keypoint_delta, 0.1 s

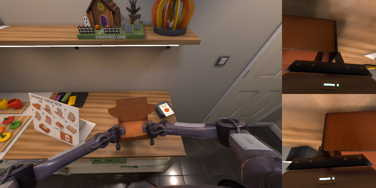R 65 761 397, 0 81 58, -99 9 -12, 24. L -165 754 364, -8 82 57, -99 0 -13, 32. Base. Head -7 46. Camera 786, 0 72 70, 100 0 0

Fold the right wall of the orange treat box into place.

R503532487500500502500500501 L500501501501499499501499499
